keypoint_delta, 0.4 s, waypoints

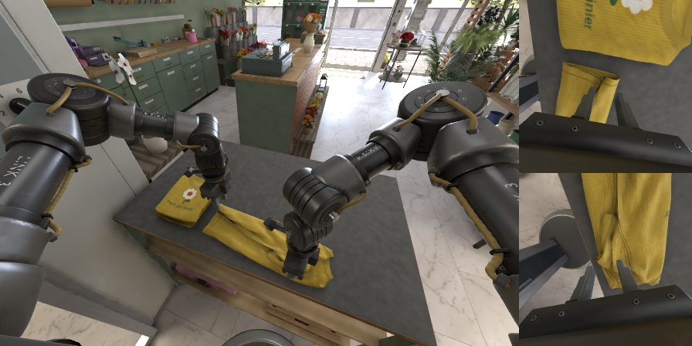R 94 533 200, 0 100 0, 38 0 92, 40. L -140 530 417, 0 100 0, 38 0 92, 36. Base. Camera 1404, 0 68 73, 100 0 0

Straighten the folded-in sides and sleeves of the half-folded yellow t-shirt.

R491512496502501507497501494 L500500500 B500500500
